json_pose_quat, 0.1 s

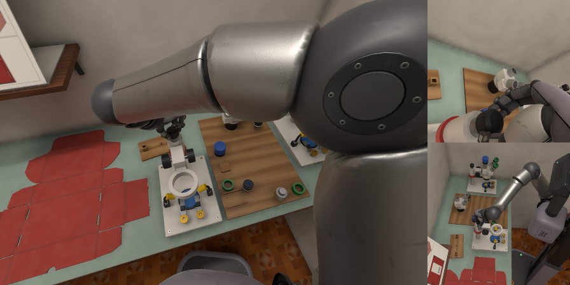R 414 139 225, 0 0 -100, 89 -45 0, 23, tips 12 21 104, 20 57 105, 5 57 105, -9 36 47. Base. Camera 123 5 589, 59 5 -81, 8 -100 0
{"arm": {"position": [0.414, 0.139, 0.225], "rotation": [0.001, -0.852, -0.524, 0.001], "gripper": 0.023, "thumb": [0.012, 0.021, 0.104], "index": [0.020, 0.057, 0.105], "middle": [0.005, 0.057, 0.105], "ring": [-0.009, 0.036, 0.047]}, "base": [0.000, 0.000, 0.000]}

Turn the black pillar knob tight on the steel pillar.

{"arm": {"position": [0.414, 0.140, 0.225], "rotation": [0.001, -0.795, -0.607, 0.001], "gripper": 0.008, "thumb": [0.015, 0.031, 0.102], "index": [0.019, 0.051, 0.104], "middle": [0.005, 0.052, 0.104]}}
